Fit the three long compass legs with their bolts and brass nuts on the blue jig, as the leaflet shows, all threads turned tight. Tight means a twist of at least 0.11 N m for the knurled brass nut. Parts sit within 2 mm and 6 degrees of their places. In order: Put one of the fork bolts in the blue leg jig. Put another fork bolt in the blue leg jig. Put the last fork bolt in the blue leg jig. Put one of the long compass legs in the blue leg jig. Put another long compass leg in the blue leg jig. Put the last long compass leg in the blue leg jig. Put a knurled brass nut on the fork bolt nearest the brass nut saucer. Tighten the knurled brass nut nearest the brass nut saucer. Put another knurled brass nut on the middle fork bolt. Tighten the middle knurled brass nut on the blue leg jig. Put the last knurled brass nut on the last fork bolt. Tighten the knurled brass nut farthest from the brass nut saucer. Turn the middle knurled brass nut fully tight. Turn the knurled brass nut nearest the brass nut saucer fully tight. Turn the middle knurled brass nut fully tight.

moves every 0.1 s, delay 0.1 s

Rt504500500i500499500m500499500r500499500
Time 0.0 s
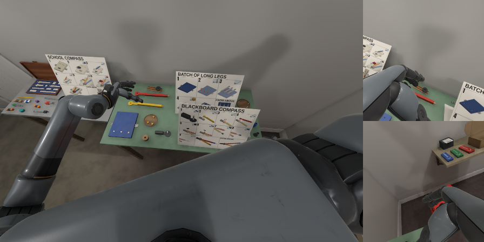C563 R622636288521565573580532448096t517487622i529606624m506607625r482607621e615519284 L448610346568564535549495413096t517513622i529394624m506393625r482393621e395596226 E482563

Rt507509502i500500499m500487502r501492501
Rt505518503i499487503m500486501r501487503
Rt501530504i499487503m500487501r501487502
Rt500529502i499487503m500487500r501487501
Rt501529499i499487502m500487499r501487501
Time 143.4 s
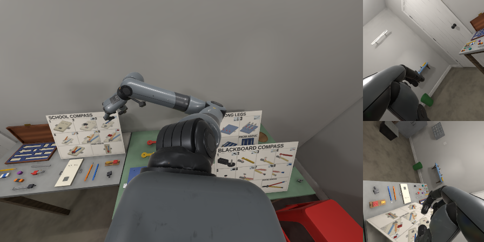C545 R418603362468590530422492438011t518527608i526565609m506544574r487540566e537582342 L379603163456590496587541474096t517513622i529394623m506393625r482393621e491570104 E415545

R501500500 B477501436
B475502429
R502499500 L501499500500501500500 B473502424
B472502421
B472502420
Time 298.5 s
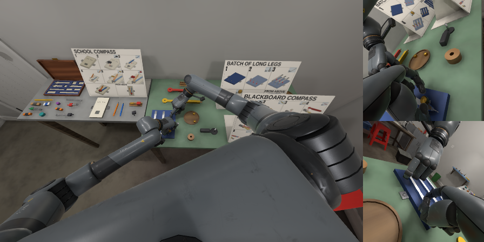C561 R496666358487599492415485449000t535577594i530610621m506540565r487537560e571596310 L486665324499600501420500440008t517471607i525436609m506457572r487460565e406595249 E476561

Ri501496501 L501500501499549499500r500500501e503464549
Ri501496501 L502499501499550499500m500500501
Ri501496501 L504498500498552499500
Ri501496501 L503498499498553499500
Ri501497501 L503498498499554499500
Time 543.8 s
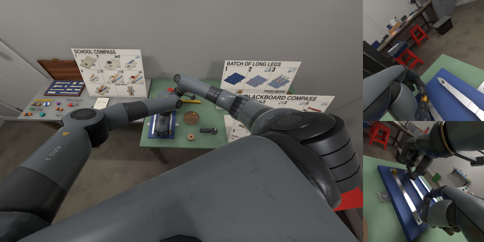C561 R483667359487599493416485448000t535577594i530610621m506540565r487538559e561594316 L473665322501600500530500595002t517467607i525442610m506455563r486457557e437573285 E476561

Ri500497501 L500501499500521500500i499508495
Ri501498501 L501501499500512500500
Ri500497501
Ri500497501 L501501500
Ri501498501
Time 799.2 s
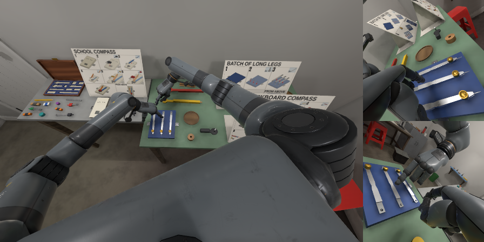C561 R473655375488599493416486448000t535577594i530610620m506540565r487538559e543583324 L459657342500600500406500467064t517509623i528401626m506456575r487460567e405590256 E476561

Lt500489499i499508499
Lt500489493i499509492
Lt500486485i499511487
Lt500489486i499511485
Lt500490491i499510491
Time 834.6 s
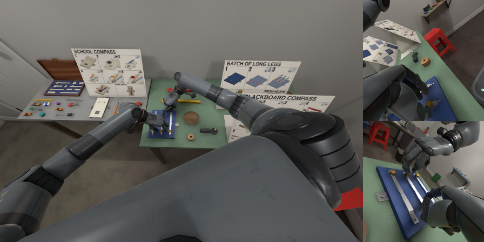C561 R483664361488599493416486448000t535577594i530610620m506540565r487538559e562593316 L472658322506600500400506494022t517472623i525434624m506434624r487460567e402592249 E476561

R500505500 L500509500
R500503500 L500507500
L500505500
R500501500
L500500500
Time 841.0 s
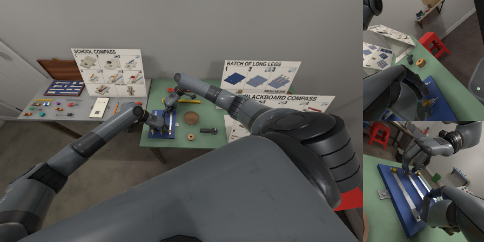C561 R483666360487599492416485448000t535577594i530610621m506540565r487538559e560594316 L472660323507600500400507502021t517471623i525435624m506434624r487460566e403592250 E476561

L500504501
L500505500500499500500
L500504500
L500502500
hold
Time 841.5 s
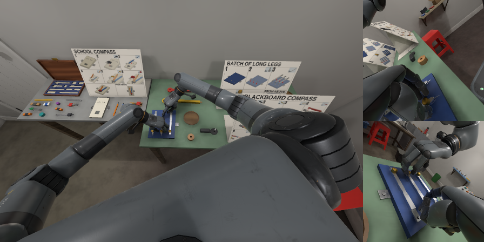C561 R483666360487599492416485448000t535577594i530610621m506540565r487538559e560594316 L472662323507600500400507499021t517472623i525435624m506434624r487460566e404593250 E476561

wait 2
L499501500t500496500i500504500m500504500
hold
Lt500496500i500504500m500504500
L500501500t500496500i500504500m500504500
Li500504500m500504500
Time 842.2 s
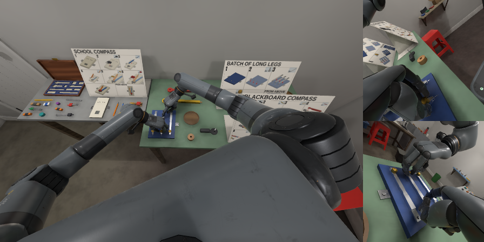C561 R483666361487599492416485448000t535577594i530610621m506540565r487538559e560594316 L472662323507600500400507499012t517468623i525439624m506438624r487460566e404593250 E476561

Lt500497500i500499500m500504500
Li500499500m500499500
L499500500t501490497i500506498m500504498r500500499
Lt502482493i499511497m500509496r500500497
Lt502484494
Lt503482493i499510496m500510495r500500497
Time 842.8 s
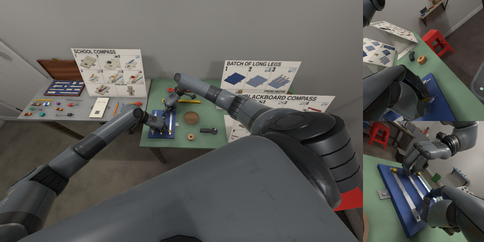C561 R483666360487599492416485448000t535577594i530610621m506540565r487538559e560594316 L472662323507600500400507499006t517463623i525441624m506441624r487460565e404593250 E476561

Lr500500497
Lt503481493i499510496m500511495r500500497
Lt503478491i499512496m500512495r500500497
Lt504474488i499514495m500514493r500500497
Ri500498500 L500500500500503500500t504473488
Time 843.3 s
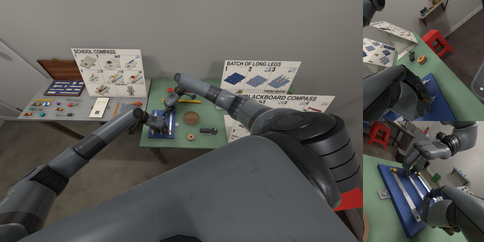C561 R483666361487599492416485448000t535577594i530610621m506540565r487538559e560594316 L472662323507600500400507499005t516463623i524442624m506441624r487460560e404593250 E476561

L500500500500505500500m500515493r500499498
L500500500499506500500i499515494
Ri500497501 L500500500499506500500
Ri500498501 L500500500500506500500t505474488r500499499
L500500500500506500500
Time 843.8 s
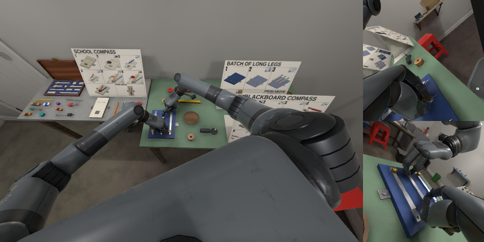C561 R483666360487599492416485448000t535577594i530610620m506540565r487538559e560594316 L472662323508600499401508510004t517462623i524442624m506442624r487459557e405593253 E476561

Ri500496502
Ri500497502
Ri500497501
hold
hold
Ri500498501 L500500500500503500500
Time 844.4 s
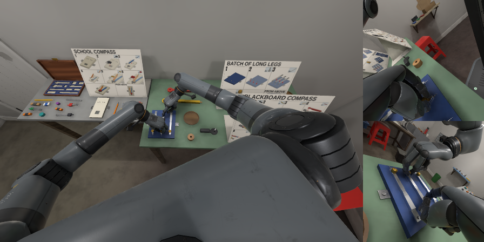C561 R483666360487599492416485448000t535577594i529610620m506540565r487538559e560594316 L472662323508600499401508513004t517462623i524442624m506442624r487458557e406592254 E476561

L500500500500505500500
L500500499500506500500
L500500499500506500500
L499500499500505500500
L499500499500505500500t502474488m500513493r500499500
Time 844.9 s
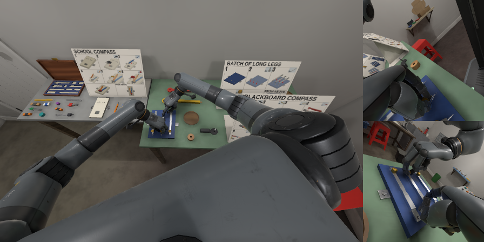C561 R483666360487599492416485448000t535577594i530610621m506540565r487538559e560594315 L472662323508600499403508522004t518463623i524442624m506443624r487458557e407592256 E476561

hold
hold
L500500499500502501500
L500500499500504501500
L499500498500505500500
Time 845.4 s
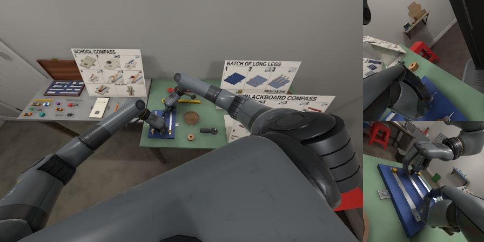C561 R483666360487599492416485448000t535577594i530610621m506540565r487538559e560594315 L472662323507600498404507526004t518462623i525442625m506443624r486457557e408591257 E476561

L499500498500505500500
L499500498500505500500
L499500498500505500500t500474488
hold
hold
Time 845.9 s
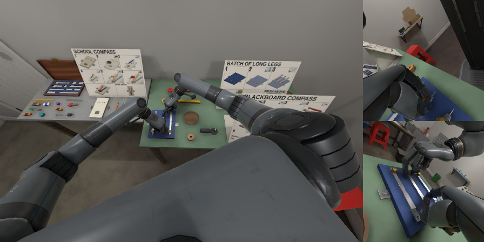C561 R483666360487599492416485448000t535577594i530610621m506540565r487538559e560594315 L472662323507600498406508534004t518462623i525442625m506443624r486457557e409591259 E476561

L499500498499502500500
hold
L499500498500502501500
L499500498500503501500
Ri500497501 L499500497500503500500
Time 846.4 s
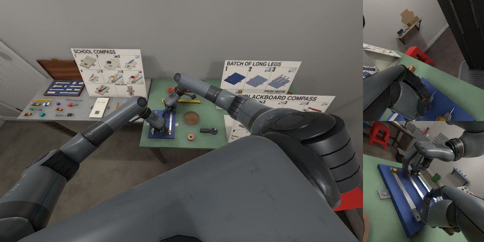C561 R483666360487599492416485448000t535577594i530610621m506540565r487538559e560594315 L472662323507600498407507536004t518462623i525442625m506443624r486457557e410590260 E476561

L499500497500502500500
hold
Lt499474488
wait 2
Lt499487495i499508497m500506497
Lt501500500i500501500m500501500
Lt500501500i500499500m500499500
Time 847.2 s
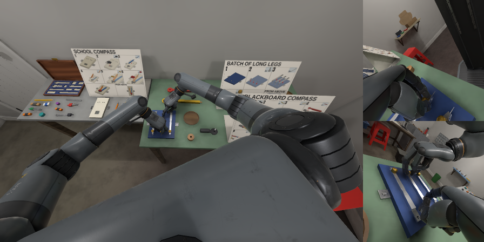C561 R483666360487599492416485448000t535577594i530610621m506540565r487538559e560594315 L472662323507600498408508538004t518463623i525442625m506443624r486457557e410590260 E476561

Lt500501500i500498500m500498500
Lt499501500i500498500m500497500
Lt499502500i500497500m500498500
Lt499506500i500495500m500495499r500501504
Ri500498501 Lt499506500m500495499r500502506
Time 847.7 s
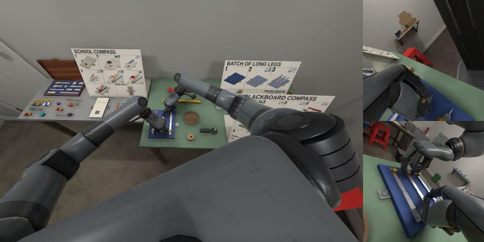C561 R483666361487599492416485448000t535577594i529609621m506540565r487538559e560594316 L471662322507600497408508538012t518466623i525438625m506438625r486457557e410590261 E476561

L500500501m500495500r500502507
Lt499502500m500499500r500501505
Lr500500504
Lm500501500
Ri500499500
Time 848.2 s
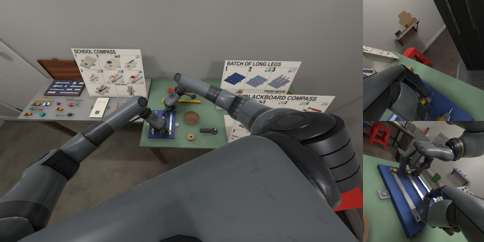C561 R483666361487599492416485448000t535577594i529609621m506540565r487538559e560594316 L471662322507600497408507538021t517472623i525435625m506434624r487460566e410590261 E476561

hold
hold
L501500501500490500500
L502499502500480500500e487502485
Ri500498501 L501499501500475500500
L500500500500473500500
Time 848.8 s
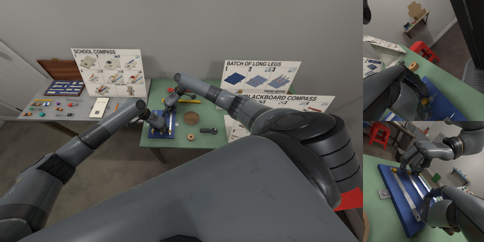C561 R483666360487599492416485448000t535577594i530610620m506540565r487538559e560594316 L472662323507600499401507515021t517472623i525435625m506434624r487459566e406591255 E476561

L501501499501474500500
L501500499501478500500
L500500500500487500500
L500500500500495500500
hold
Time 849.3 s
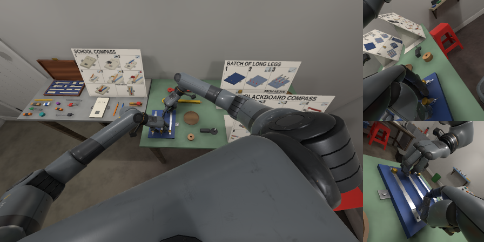C561 R483666361487599492416485448000t535577594i529610621m506540565r487538559e560594316 L472662323507600501402507484021t517472623i525435625m506434624r487459566e402594247 E476561

hold
L499500500t500498500i500503500m500502500
L498500500t500496500i499506500m500504500
Lm500504500
Lt500496500i499506499m500504500
Lt500497500i500501499m500504500
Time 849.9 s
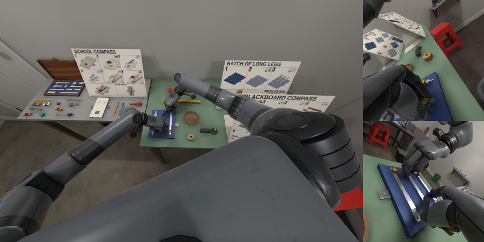C561 R483666361487599492416485448000t535577594i530610621m506540565r487538559e560594316 L472662323507600501402507483013t517468623i525439625m506438624r487459566e402594246 E476561

Lt500497500m500504500
Lt500497500m500499500
Lt500496499i500503500m500503499
Lt502485494i499509497m500508496r500500498
Lt503475489i499515495m500514493r500500497
Lt503473488i499515494m500516492
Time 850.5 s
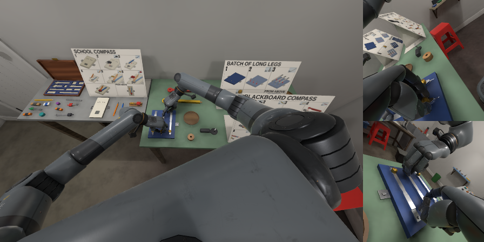C561 R483666361487599492416485448000t535577594i530610621m506540565r487538559e560594316 L472662323507600501402507484008t517464623i525440625m506439625r487459566e402594246 E476561

Ri500499501 Lr500500497
Lt504475489m500517492r500500497
hold
Ri500499500 Lr500500497
L499500502500502500500
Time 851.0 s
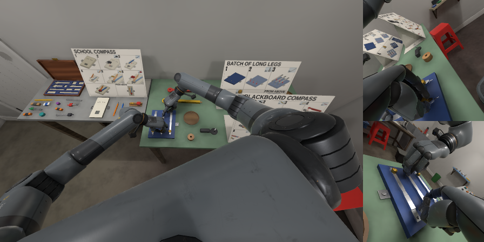C561 R483666361487599492416485448000t535577594i530610621m506540565r487538559e560594316 L472662323507600501402507484005t516463622i524443624m506440625r487459561e402594246 E476561

L499500502500505500500
L499500502500506500500m500517491r500499498
L499500502500506500500
L499500502500506500500
L500500502500505500500t505475489r500499499
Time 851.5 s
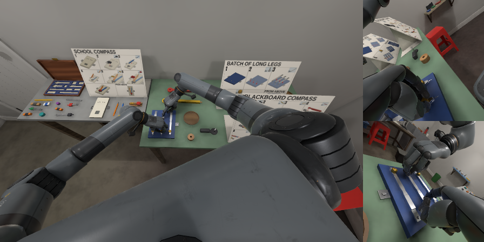C561 R483666361487599492416485448000t535577594i530610621m506540565r487538559e560594316 L472662323508600500400508494004t516463622i524443624m506441625r487458558e403593249 E476561

hold
hold
L500500501500502500500
L500500501500505500500
Ri500498500 L500500501500506500500
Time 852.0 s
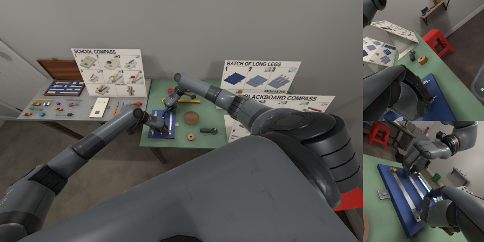C561 R483666361487599492416485448000t535577594i530610621m506540565r487538559e561594316 L472662323508600500400508499004t517463622i524443624m506442624r486457557e404593250 E476561

L499499501500505500500
L499499500500505500500
Ri500497501 L500500500500505500500
L500500500t503478491i499511496m500513493
Ri500498501 Lt501484494i499509497m500510495
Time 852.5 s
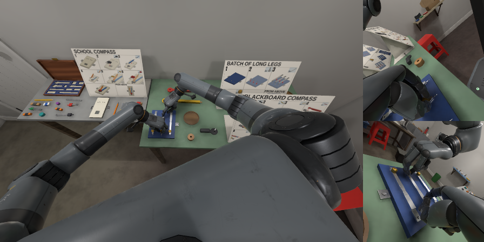C561 R483666360487599492416485448000t535577594i530610620m506540565r487538559e560594316 L472662323508600499401508509004t518463622i524442624m506442624r486457557e405592253 E476561

hold
Ri500496502
Ri500497502
L500500500500502500500
L500500500500504500500
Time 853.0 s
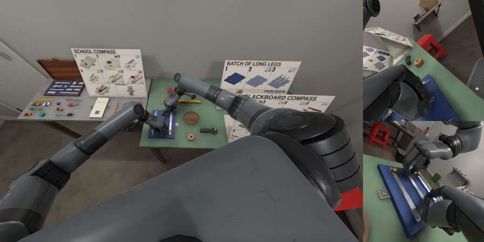C561 R483666361487599492416485448000t535577594i530610621m506540565r487538559e561594316 L472662323508600499401508510005t518463623i525442624m506442624r486457557e405592253 E476561

L500500500500505500500
Ri500498500 L500500499500505500500
L500500499500505500500
L500500499500504500500
Lt501480492i499511496m500511494
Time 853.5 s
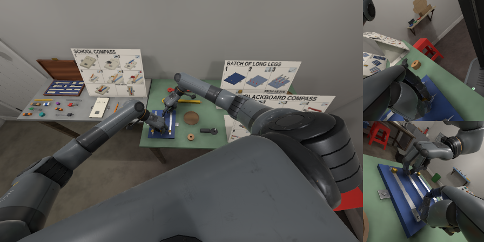C561 R483666360487599492416485448000t535577594i530610620m506540565r487538559e561594315 L472662323508600499402508519004t518463623i525442624m506443624r486457557e406591255 E476561

Lt500482493i499510497m500510495
Lt500479491i499511496m500511494
Lt501476490i499513495m500513493
Ri500497502 Lt501475488i499514494
L500500499500502500500
Lt501475489
Ri500498501 L500500499500503501500
Ri500499500 L499499499500503501500
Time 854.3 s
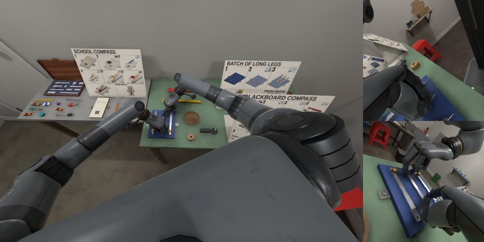C561 R483666360487599492416485448000t535577594i530610621m506540565r487538559e560594316 L472662323508600499403508521004t518463622i524442624m506443624r486457557e407591256 E476561

L499499499500503500500
hold
Ri500497501
hold
hold
Ri500497501 L500500498499501500500
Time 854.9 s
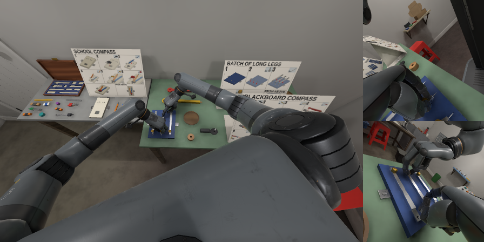C561 R483666360487599492416485448000t535577594i530611620m506540565r487538559e560594315 L472662323507600499403508524004t518462622i524442624m506443624r486457557e407591257 E476561

L500500498499502500500
Ri500497501 L499500498500502500500
Lt500476489m500513492
L500500498500501500500
Ri500497501 L499499498500502501500
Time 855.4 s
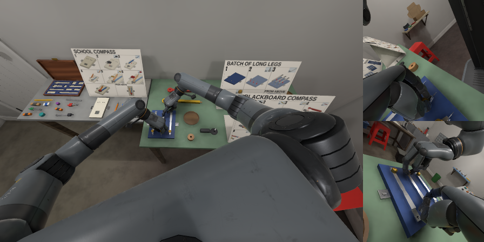C561 R483666360487599492416485448000t535577594i530610621m506540565r487538559e560594315 L472662323508600498404508526004t518463622i524442624m506443624r486457557e408591257 E476561

L499499498
Ri500497501
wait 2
Lt499488496i500507498m500507497
Lt500501500i500501500m500501500
Li500499500m500499500
Lt500501500i500499500m500498500
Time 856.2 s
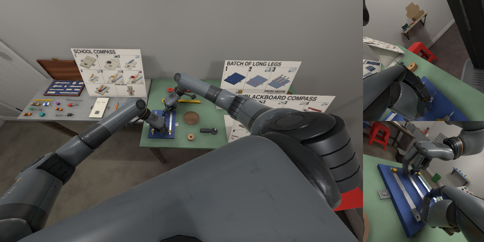C561 R483666360487599492416485448000t535577594i530610620m506540565r487538559e560594315 L472662323507600498404507527006t518464623i525441625m506442624r486457557e408591258 E476561

Lt500501500i500498500m500498500
Ri500497501 Lt500502500i500498500m500498500
Lt499506500i500495500m500495499r500501504
Lm500495499r500502506
Lm500495500r500502507
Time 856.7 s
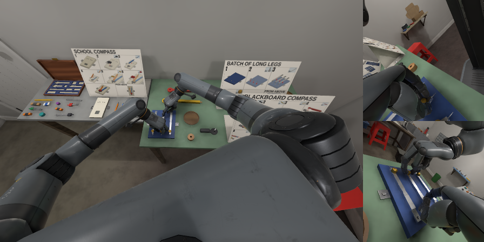C561 R483666361487599492416485448000t535577594i529609621m506540565r487538559e560594316 L471662322507600498404507528016t518469623i525437625m506436624r487458559e408591258 E476561

Lm500499501r500501505
Lt499501501i500499500r500500504
hold
Lm500501500
Ri500498501
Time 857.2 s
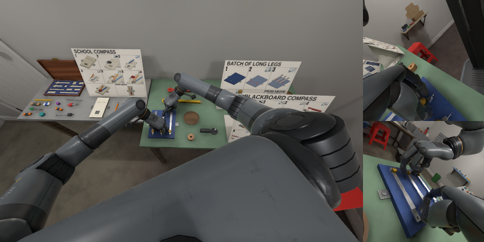C561 R483666361487599492416485448000t535577594i529610621m506540565r487538559e560594316 L471662322507600498404507528021t517472624i525434625m506434625r487459566e408591258 E476561

hold
R500499500 L500498500
R500495500i500498501 L500493500
R501492500 L501488500500499500500
R503491500i500501500 L502486500500498500500
R507492499i500502499 L507488500500495500500
R513494499 L514492500500490500500
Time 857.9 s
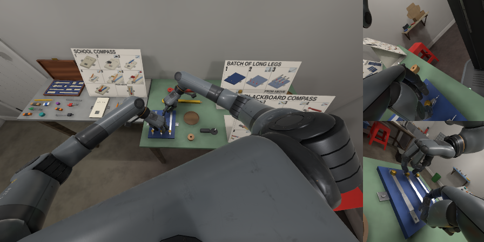C561 R484664360488599493416486448000t535577594i529608622m506540565r487538559e563593315 L472658322507600498404507526021t517472624i525434625m506434625r487459566e406590257 E476561

R518496499e516496499 L519496500500485500500e497502494
R520499499 L521499500500482501500
R519502500 L520500500500483501500
R517504500 L519502500500485500500
R512505500 L514506500501489500500
